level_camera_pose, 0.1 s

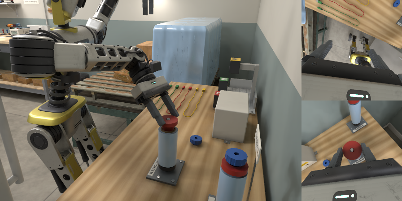R 49 303 592, 51 73 -47, -68 0 -74, 55. L -11 31 1107, 0 100 0, -20 0 -98, 110. Base. Camera 494, 0 39 92, 100 0 0
R512576398551573453432500426055 L497508527500600500480500402110 B500500500

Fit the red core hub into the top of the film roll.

R512579398551573453433500426039
